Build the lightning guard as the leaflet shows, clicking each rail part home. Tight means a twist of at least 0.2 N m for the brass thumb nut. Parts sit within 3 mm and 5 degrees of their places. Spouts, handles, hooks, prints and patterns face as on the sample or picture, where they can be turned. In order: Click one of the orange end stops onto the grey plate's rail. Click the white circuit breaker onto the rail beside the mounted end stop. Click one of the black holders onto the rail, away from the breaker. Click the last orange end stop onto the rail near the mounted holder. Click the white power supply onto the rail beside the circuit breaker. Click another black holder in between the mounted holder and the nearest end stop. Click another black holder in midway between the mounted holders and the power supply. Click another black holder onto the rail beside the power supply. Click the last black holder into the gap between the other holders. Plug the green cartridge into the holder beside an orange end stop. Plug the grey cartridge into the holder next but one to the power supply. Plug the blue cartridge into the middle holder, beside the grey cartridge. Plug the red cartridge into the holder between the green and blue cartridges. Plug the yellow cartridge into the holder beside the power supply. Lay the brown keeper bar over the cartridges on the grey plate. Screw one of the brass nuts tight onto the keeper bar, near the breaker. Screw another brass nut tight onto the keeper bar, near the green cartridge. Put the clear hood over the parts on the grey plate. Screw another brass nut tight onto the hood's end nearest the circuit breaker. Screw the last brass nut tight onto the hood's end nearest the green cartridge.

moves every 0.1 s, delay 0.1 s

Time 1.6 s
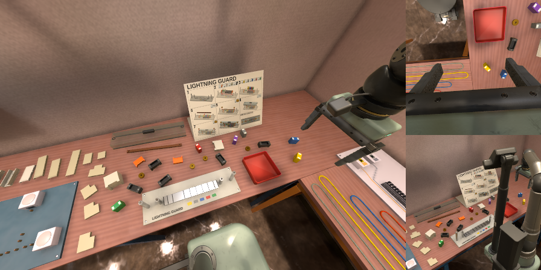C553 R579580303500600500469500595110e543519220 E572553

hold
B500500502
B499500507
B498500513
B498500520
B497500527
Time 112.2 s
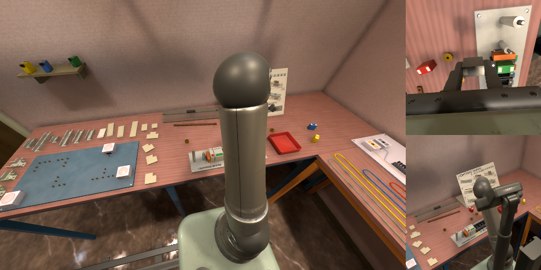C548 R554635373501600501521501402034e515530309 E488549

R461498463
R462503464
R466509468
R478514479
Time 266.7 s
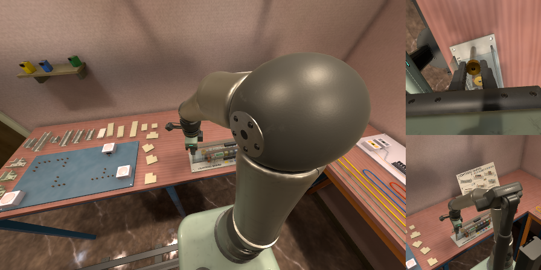C548 R487632343500600500499500600023e517520276 E488549

R501499500500546499500
R501499500500537500500
R501499500500526500500
R501499500500517499512
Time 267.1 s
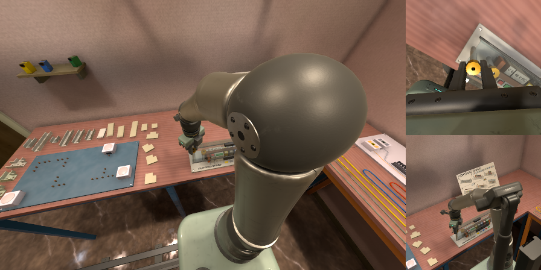C548 R487632343500600500567500574023e517521276 E488549

R501499500500508499500
R501499500500502500500
hold
hold
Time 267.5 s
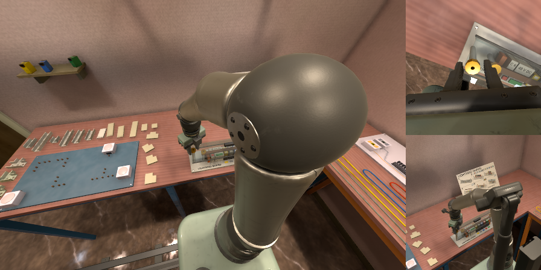C548 R487632343500600500575500567035e516521276 E488549

hold
R500500500500477500500
R500500500500454500500
R500500500500447500500
R500500500500447500500
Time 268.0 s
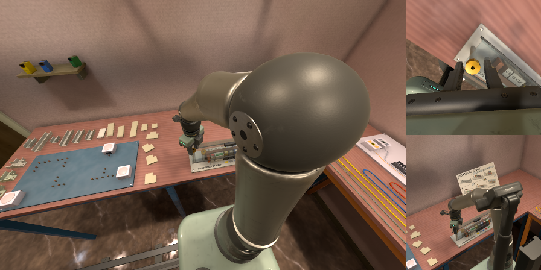C548 R487632343500600500548500588035e517520276 E488549

R500500500500446500500
R500500500500446500500
R500500500500446500500
R500500500499447500500
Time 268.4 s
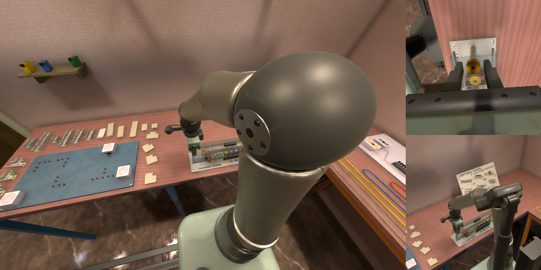C548 R487632343500600500469500595035e518520277 E488549

R499500500499447500500
R499500500500446500500
R500500500500446500500
R501500500500446500500
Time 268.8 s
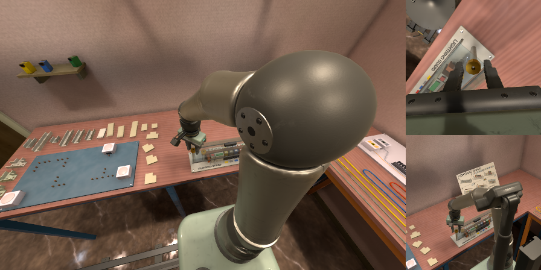C548 R487632343500600500409500542035e519520277 E488549

R500500500500446500500
R500500500500446500500
R500500500499446500500
R500500500499447500500
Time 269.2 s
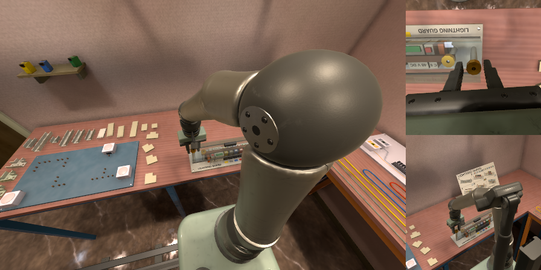C548 R487632343500600500407500462035e520520277 E488549

R500500500500447500500
R500500500500446500500e497500499
R500500500500446500500
R499500500500446500500
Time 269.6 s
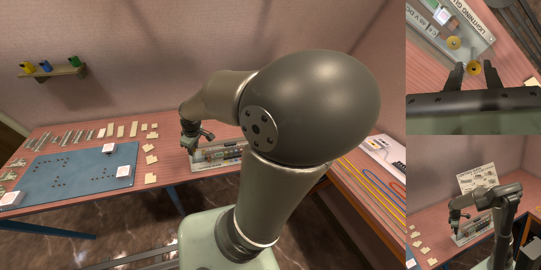C548 R487632343500600500464500407035e519520277 E488549

R501500500500446500500
R500500500500446500500
R500500500500446500500
R500500500500446500500
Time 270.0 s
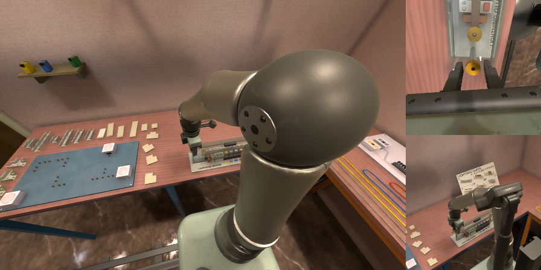C548 R487632343500600500534500406035e519520278 E488549

R500500500500446500500
R500500500500449500500
R500500500500459500500
R500500500500472500500
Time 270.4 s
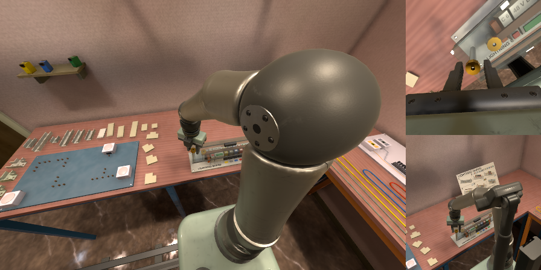C548 R487632343500600500592500460035e520520278 E488549

R500500500500486500500
hold
hold
R500500500500500500465
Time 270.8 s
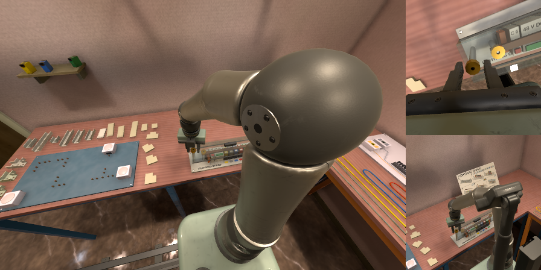C548 R487632343501600500600499495035e520520278 E488549

hold
hold
hold
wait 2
R501500500500512500500
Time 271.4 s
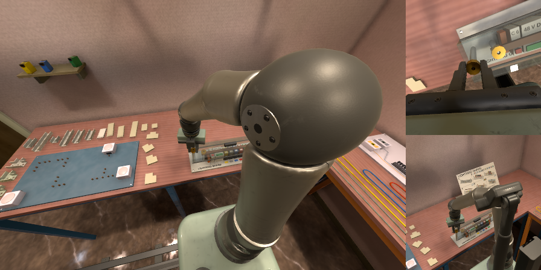C548 R487632343500600500600500495023e520520278 E488549

R501500500500526500500
R501500500500539500500
R501500500500549500500
R501500500500554500500
